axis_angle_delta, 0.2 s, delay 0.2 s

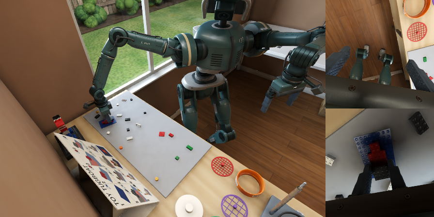R 39 -679 36, -4 4 -100, -98 -21 3, 31. L 475 21 310, 0 0 -100, 0 -100 0, 110. Base. Camera 851 -540 797, -71 18 -68, 28 96 -4

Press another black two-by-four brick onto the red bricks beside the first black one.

right position: 0.1 0.1 -0.1; rotation: -0.61 -0.80 -0.01 2.5; gripper: 4.6
left position: 0.0 0.0 0.0
base: 0.0 0.0 0.0
